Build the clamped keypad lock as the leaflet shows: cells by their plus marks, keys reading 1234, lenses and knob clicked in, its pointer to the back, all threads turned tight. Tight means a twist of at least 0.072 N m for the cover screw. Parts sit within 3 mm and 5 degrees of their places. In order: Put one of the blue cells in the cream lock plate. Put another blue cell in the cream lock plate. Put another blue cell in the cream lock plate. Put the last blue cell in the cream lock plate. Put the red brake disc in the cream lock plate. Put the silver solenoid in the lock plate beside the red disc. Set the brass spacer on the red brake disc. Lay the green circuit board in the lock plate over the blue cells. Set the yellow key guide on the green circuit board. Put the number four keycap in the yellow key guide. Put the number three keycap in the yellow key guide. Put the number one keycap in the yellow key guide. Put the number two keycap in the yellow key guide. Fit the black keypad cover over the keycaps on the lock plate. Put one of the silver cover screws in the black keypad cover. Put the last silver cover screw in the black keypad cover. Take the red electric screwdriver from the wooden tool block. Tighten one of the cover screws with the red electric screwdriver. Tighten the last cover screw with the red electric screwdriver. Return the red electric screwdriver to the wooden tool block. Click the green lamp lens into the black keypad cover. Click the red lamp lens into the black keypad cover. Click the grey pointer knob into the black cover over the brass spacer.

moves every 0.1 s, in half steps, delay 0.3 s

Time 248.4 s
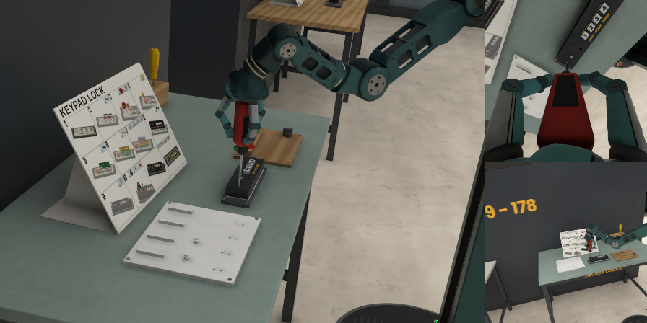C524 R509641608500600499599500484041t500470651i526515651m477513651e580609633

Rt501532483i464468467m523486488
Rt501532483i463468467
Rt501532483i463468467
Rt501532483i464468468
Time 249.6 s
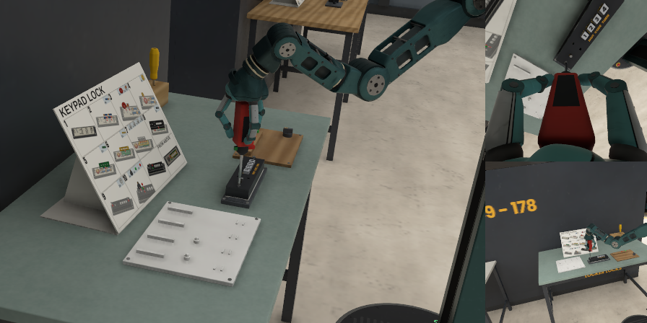C524 R509641608501600499599499487041t500470651i526515651m477513651e580608633

R500484500t501532483i466468471
R500482500t501532483i466468471
R500484500t501532483i466468471m523486488
Rt501532483i466468471
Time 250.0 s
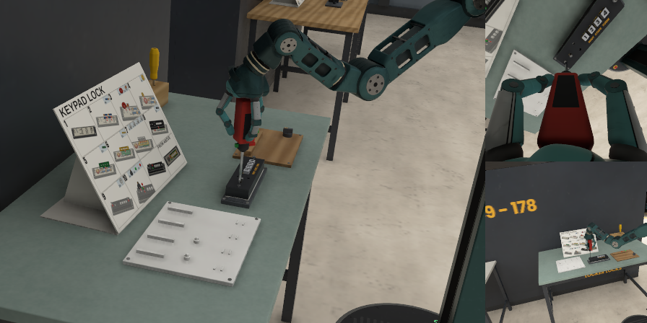C524 R509639608501600499600499492041t500470651i526515651m477513651e580608634

Rt501532483i466468471m523486488
Rt501532483i466468471m523486488
Rt501532483i466468471m523486488
Rt501532483i466468471m523486488
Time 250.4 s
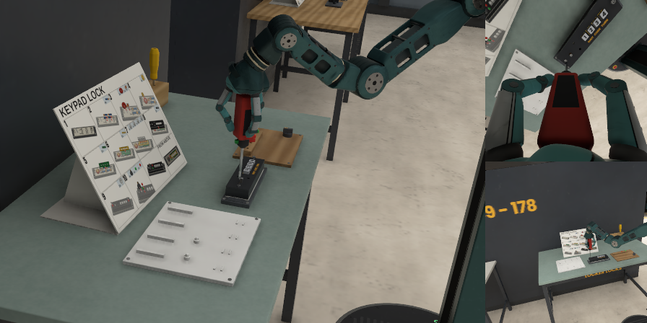C524 R509637608501600499600499492041t500470651i526515651m477513651e579607633

Rt501532483i466468471m523486488
R501496499t501532483i466468471m523486488
Rt501532483i466468471m523486488
Rt501532483i466468471m523486488
R500498500t501532483i466468471m523486488
Rt501532483i466468471m523486488
Rt501532483i466468471m523486488
R503496508t501532483i466468471m523486488
R505494521500504500500t501532483i466468471m523486488
R511492549500512500500t501532483i466468471m523486488
R517490577500522500500t501532483i466468471m523486488
R524488603500528500500t501532483i466468471m523486488
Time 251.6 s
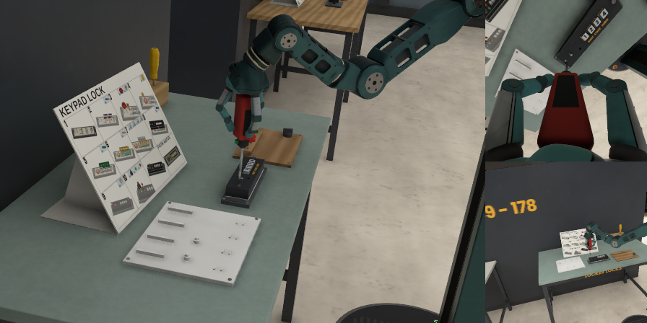C524 R509637608501600499600499492041t500470651i526515651m477513651e579607633

R525486615500532500500t501532483i466468471m523486488
R527484620500534500500t501532483i466468471m523486488
R525486615501534499500t501532483i466468471m523486488
R522490596501530499500t501532483i466468471m523486488
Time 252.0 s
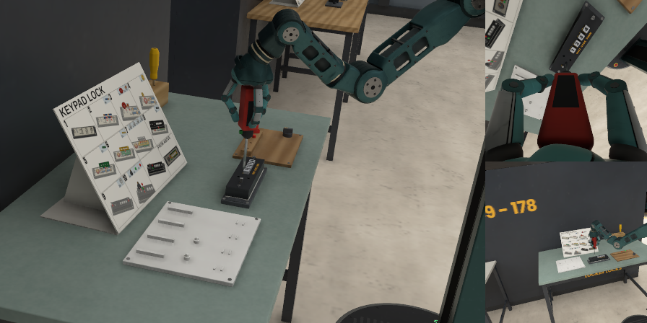C524 R512635622501600499598499479041t500470651i526515651m477513651e581613640

R517496572501524499500t501532483i466468471m523486488
R509510542501514499500t501532483i466468471m523486488
R503524517t501532483i466468471m523486488
R500520503t501532483i466468471m523486488
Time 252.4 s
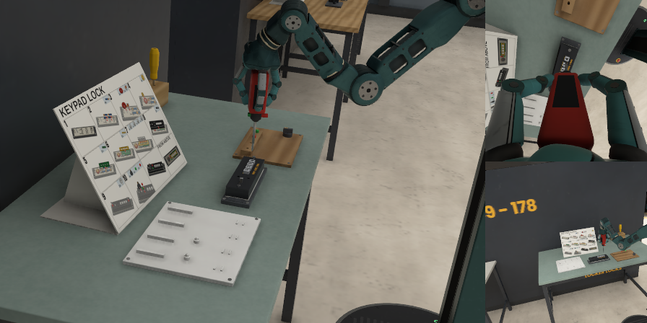C524 R517633646500600499590499456041t500470651i526515651m477513651e582617650

Rt501532483i466468471m523486488
R500498500t501532483i466468471m523486487
Rt501532483i466468471m523486487
Rt501532483i466468471m523486487
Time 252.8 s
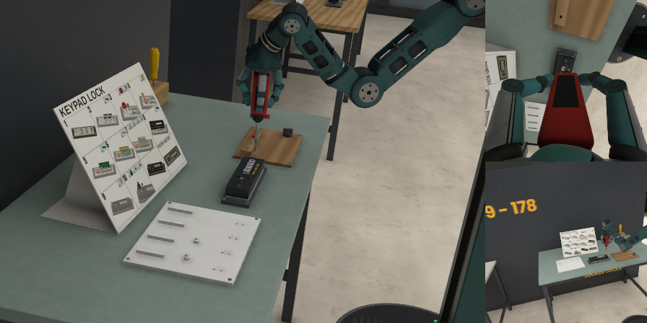C524 R518636652501600499587499451041t500470651i526515651m477513651e584619653

Rt501532483i466468471m523486487
Rt501532483i466468471m523486487
Rt501532483i466468471m523486487
Rt501532483i466468471m523486487
Rt501532483i466468471m523486487
Rt501532483i466468471m523486487
R503502500499502501500t501532483i466468471m523486487
R503506500t501532483i466468471m523486487
R503512503499500501500t501532483i466468471m523486487
R503514503497500500500t501532483i466468471m523486487
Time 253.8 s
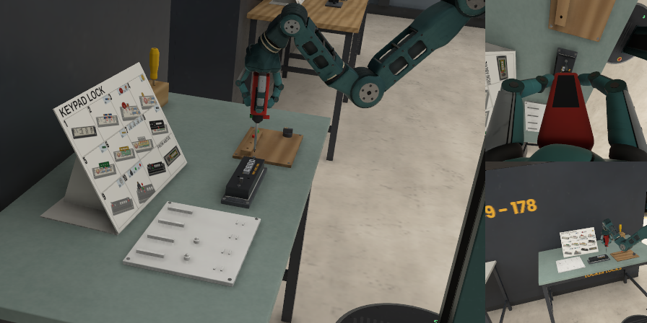C524 R518636652501600499587499451041t500470651i526515651m477513651e584619653

R501516501t501532483i466468471m523486487
R500514500t501532483i466468471m523485487
R500510500t501532483i466468471m523485487
Rt501532484i467468472m523486488
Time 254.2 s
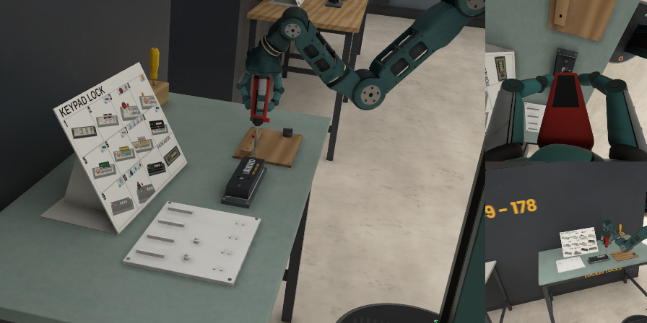C524 R519639652500600498587499450041t500470651i526515651m477513651e586621654

Rt501532484i467468472m523486488
Rt501532483i466468471m523486487
Rt501532483i466468471m523486487
Rt501532483i467468471m523486487
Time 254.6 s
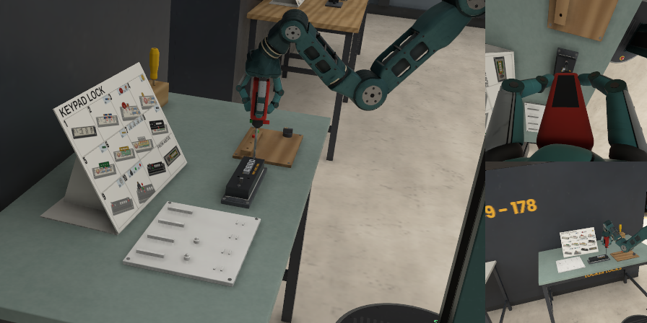C524 R518640652499600497587499450041t500470651i526515651m477513651e586621654

Rt501532483i467468472m523486488
R501510499t501532484i467468472m523486488
Rt501532483i466468471m523486487
Rt501532483i466468471m523486487
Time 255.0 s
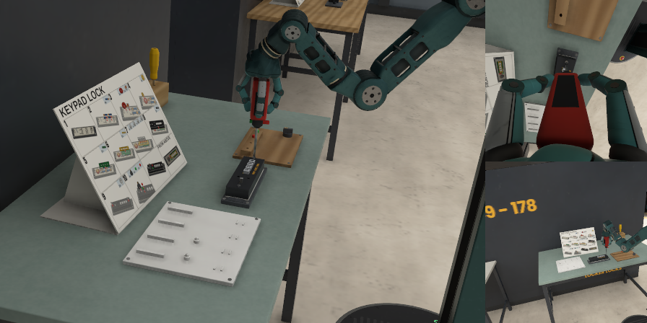C524 R518640652500600497587499450041t500470651i526515651m477513651e586621654

Rt501532484i467468472m523486488
Rt501532484i467468472m523486488
Rt501532484i467468472m523486488
Rt501532483i466468471m523485487
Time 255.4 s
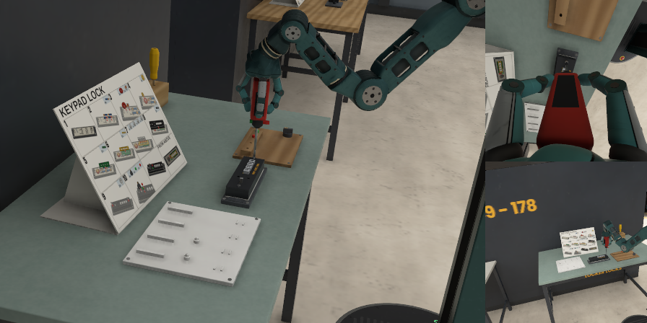C524 R518640652499600497587499450041t500470651i526515651m477513651e586621654

Rt501532483i466468471m523485487
Rt501532483i467468471m523485487
R501510501t501532484i467468472m523485488
Rt501532484i467468472m523485488
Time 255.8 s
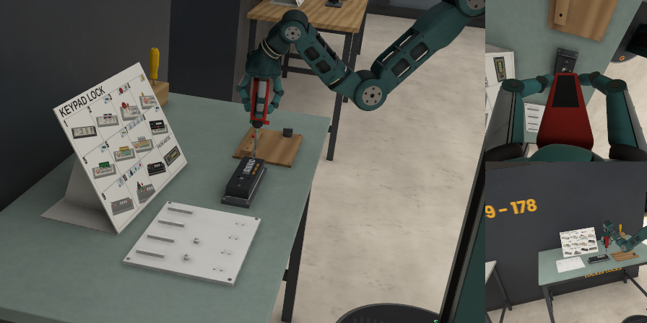C524 R518640652499600498587499450041t500470651i526515651m477513651e586622654

Rt501532484i467468472m523485488
R501510499t501532483i466468471m523485487
Rt501532483i466468471m523485487
Rt501532484i467468472m523485488
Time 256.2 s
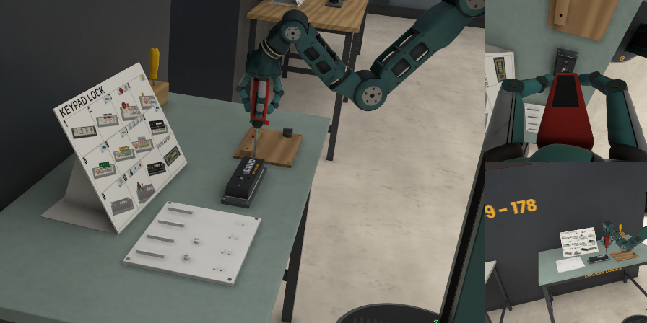C524 R518640652499600497587499450041t500470651i526515651m477513651e586622654

Rt501532483i467468472m523485487
Rt501532483i467468472m523485487
Rt501532483i467468471m523485487
R500510500t501532484i467468472m523485488
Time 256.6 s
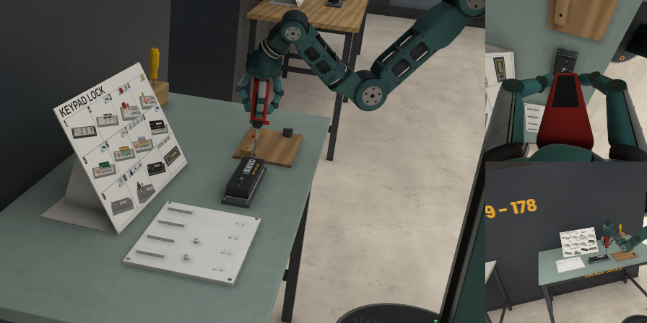C524 R518640652499600497587499450041t500470651i526515651m477513651e586622654

Rt501532484i467468472m523485488
Rt501532483i467468472m523485487
Rt501532483i467468472m523485488
Rt501532483i467468472m523485488
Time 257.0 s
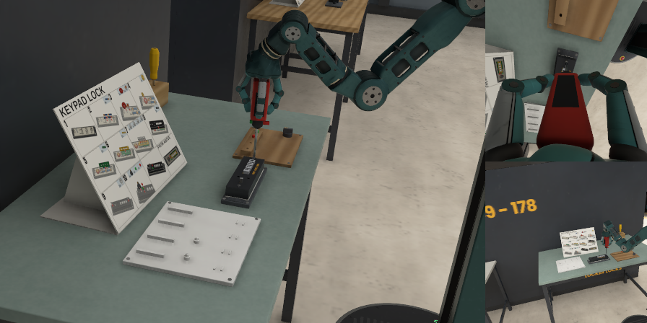C524 R518641652499600497587499450041t500470651i526515651m477513651e586622654

R501510499t501532483i467468472m523485487
Rt501532483i467468472m523485487
Rt501532483i467468472m523485487
Rt501532484i467468472m523485488
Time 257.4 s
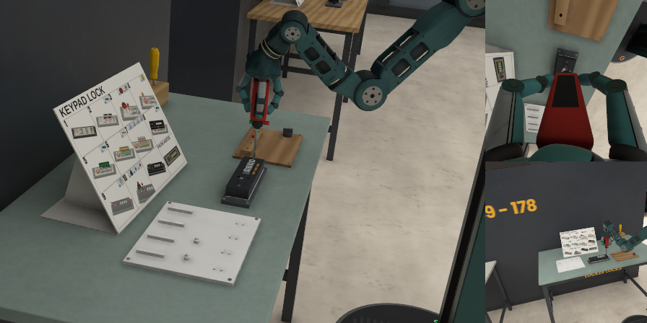C524 R518641652499600497587499450041t500470651i526515651m477513651e586622654

Rt501532483i467468472m523485487
Rt501532483i467468472m523485487
Rt501532483i467468472m523485487
Rt501532483i467468472m523485487
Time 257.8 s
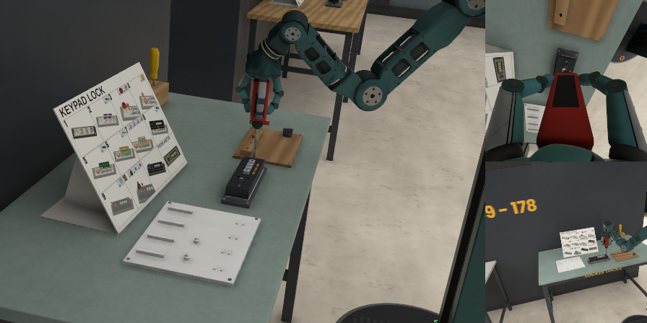C524 R518641652499600497587499450041t500470651i526515651m477513651e586622654

R500510500t501532483i467468472m523485487
Rt501532483i467468472m523485487
Rt501532483i467468472m523485487
R501510499t501532483i467468472m523485487
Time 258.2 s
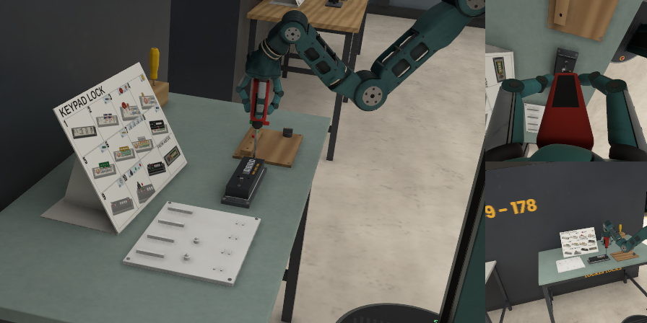C524 R518641652499600497587499450041t500470651i526515651m477513651e586622654

Rt501532483i467468472m523485487
Rt501532483i467468472m523485487
Rt501532483i467468472m523485487
Rt501532483i467468472m523485487
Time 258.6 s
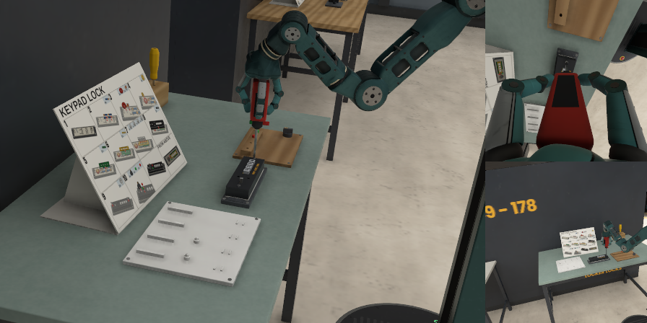C524 R518641652500600497587499450041t500470651i526515651m477513651e586622654

Rt501532483i467468472m523485487
Rt501532483i467468472m523485487
Rt501532483i467468472m523485487
Rt501532483i467468472m523485487
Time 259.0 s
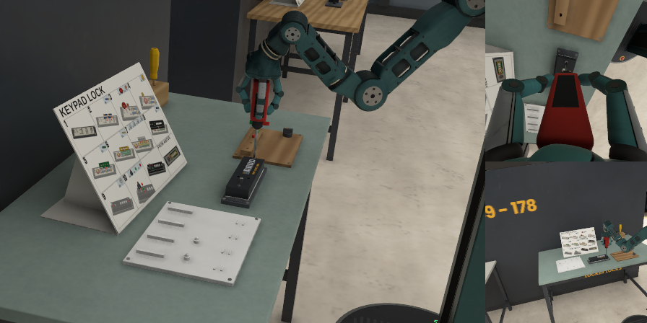C524 R518641652499600497587499450041t500470651i526515651m477513651e587622654

Rt501532483i467468472m523485487
Rt501532484i467468472m523485488
Rt501532483i466468471m523485487
Rt501532483i466468471m523485487
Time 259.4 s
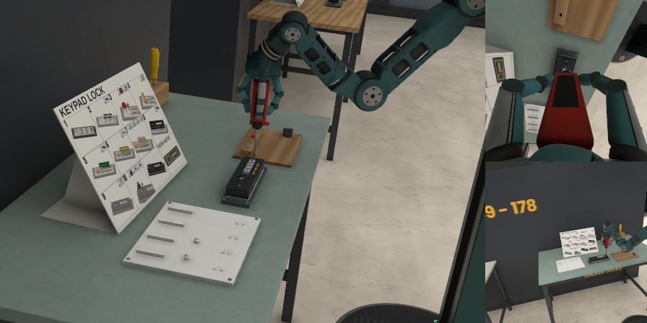C524 R518641652500600498587499450041t500470651i526515651m477513651e587622654

Rt501532483i466468471m523485487
Rt501532483i466468471m523485487
Rt501532484i466468471m523485487
Rt501532483i466468470m523485487
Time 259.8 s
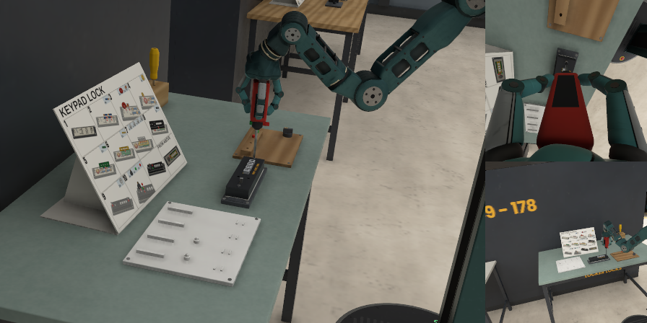C524 R518641652500600498587499451041t500470651i526515651m477513651e587622654

Rt501532483i465468470m523485487
Rt501532484i465468470m523485488
Rt501532484i465468470m523485488
Rt501532483i465467469m523485487
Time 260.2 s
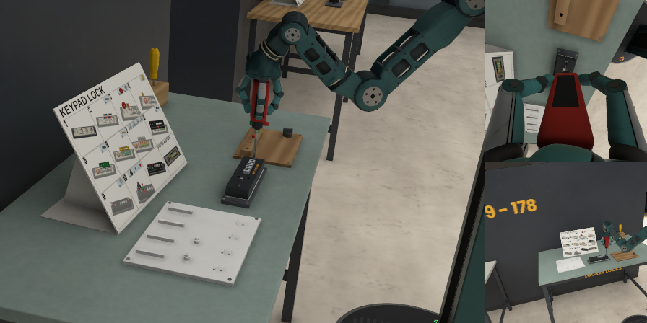C524 R518641652500600498587499451041t500470651i526515651m477513651e587622654

Rt501532483i464467469m523485487
Rt501532483i464467469m523485487
Rt501532483i465467469m523485487
Rt501532483i465467469m523485487
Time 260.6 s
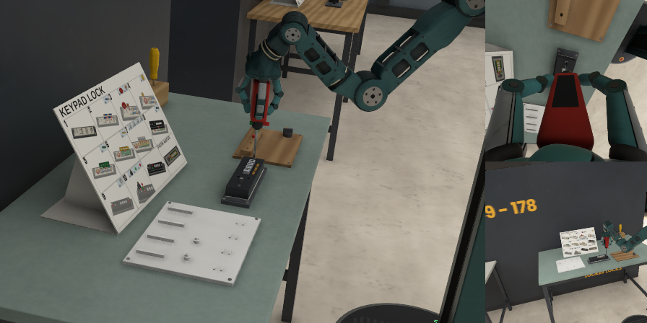C524 R518641652500600498588499452041t500470651i526515651m477513651e587622654

Rt501532483i464467469m523485487
Rt501532483i464467469m523485487
R501504501t501532484i464467469m523485488
R500500500t501532483i467468472m523485487
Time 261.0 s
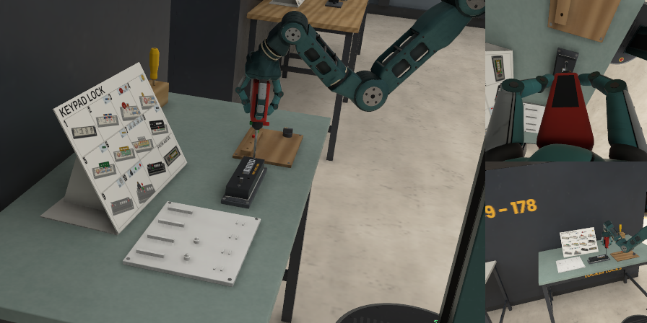C524 R518641652500600498588499452041t500470651i526515651m477513651e587622654

R500496500500500500500t501532483i467468472m523485487
R500496500500496500500t501532483i466468471m523485487
R501492501500494500500t501532483i465468470m523485487
R501490501500494500500t501532484i466468471m523485487
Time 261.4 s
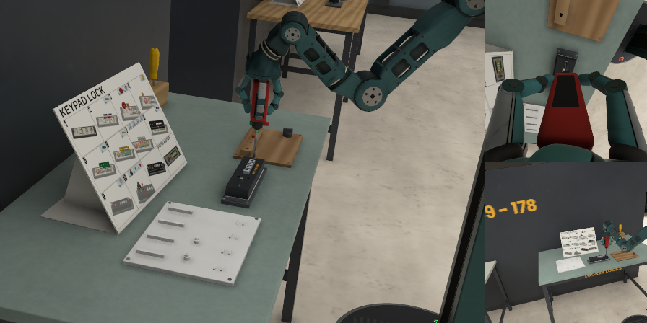C524 R518641652500600497587499451041t500470651i526515651m477513651e587622654

R500486500500492500500t501532483i466468471m523485487
R501486499500492500500t501532483i467468472m523485487
R501484501t501532483i467468472m523485487
R501482501500498500500t501532483i466468472m523485487
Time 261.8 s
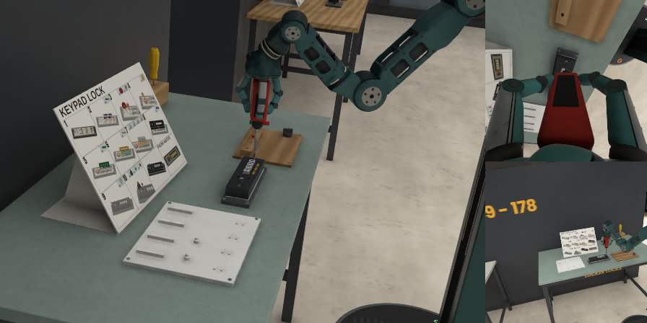C524 R518641652500600498589499455041t500470651i526515651m477513651e587622654

R500484500t501532483i466468471m523485487
R500490500t501532483i466468472m523485487
Rt501532483i467468472m523485487
Rt501532483i467468472m523485487
